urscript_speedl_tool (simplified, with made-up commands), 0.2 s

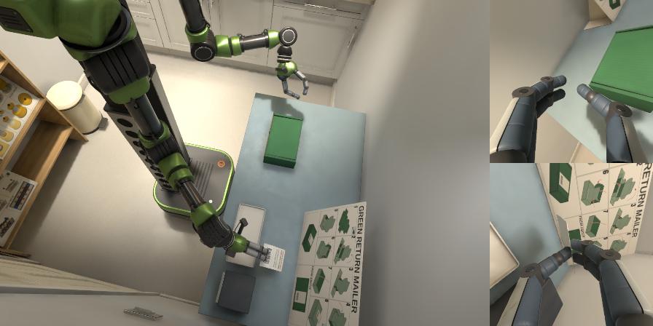R 71 1063 133, 83 48 -27, 43 -88 -22, 0, tips 0 -6 144, 12 5 146, -12 7 146. L 244 1037 788, 54 42 -73, -79 56 -26, 16, tips 0 17 145, 12 -16 147, -12 -16 146. Base. Camera 2105, 1 91 41, 100 -1 0

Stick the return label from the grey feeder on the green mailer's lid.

right: speedl(in_tool([0.209, -0.006, 0.083, 0.17, -0.06, -0.05]), a=5)
right: rq_move(255)
right: set_thumb([0.000, 0.000, 0.000])
right: set_index([0.000, 0.000, 0.000])
right: set_middle([0.000, 0.000, 0.000])
left: speedl(in_tool([0.033, -0.001, 0.029, -0.14, 0.20, 0.66]), a=5)
left: rq_move(222)
left: set_thumb([0.000, 0.000, 0.000])
left: set_index([0.000, 0.000, 0.000])
left: set_middle([0.000, 0.000, 0.000])
set_base([0.000, 0.000, 0.00])
